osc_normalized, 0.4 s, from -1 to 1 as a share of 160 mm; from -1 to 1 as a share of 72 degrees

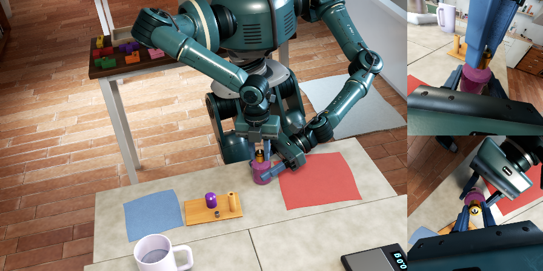R 465 -226 91, 1 0 -100, 63 78 1, 27. L 464 -232 39, 3 -96 -26, -100 -3 0, 54. Base. Camera 1345 -633 904, -77 23 -60, 37 92 -13

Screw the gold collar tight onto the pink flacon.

[-0.003, 0.003, -0.003, 0.002, 0.000, -0.617, 1.00, 0.000, 0.000, 0.000, 0.000, 0.000, 0.000, 0.20, 0.000, 0.000, 0.000]
